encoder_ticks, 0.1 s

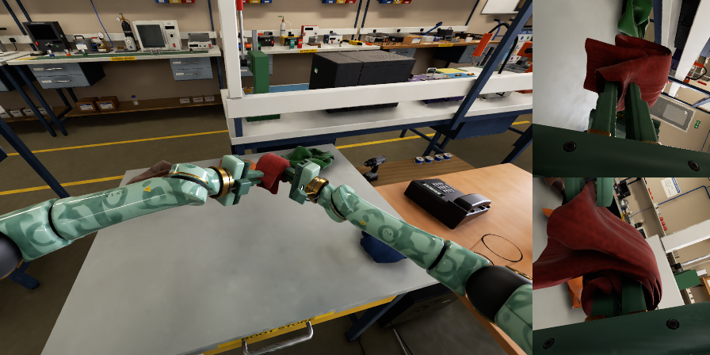R joints 54 33 -58 90 158 0 174, 652 -59 954, 71 71 2, 9 -12 99, 4. L joints 79 33 -81 104 46 -43 144, 603 -1 960, 63 -63 -45, 32 -33 89, 10. Torso joints 271. Base. Head -3 40. Camera 179 -4 1316, 76 -4 -64, -5 -100 0
2660,2428,1388,3069,3844,2048,4023,4,2951,2429,1127,3237,2571,1559,3687,10,271,0,0,2048,2015,2504

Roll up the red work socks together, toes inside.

2660,2428,1388,3069,3845,2048,4023,0,2951,2429,1127,3237,2571,1559,3687,10,271,0,0,2048,2015,2505
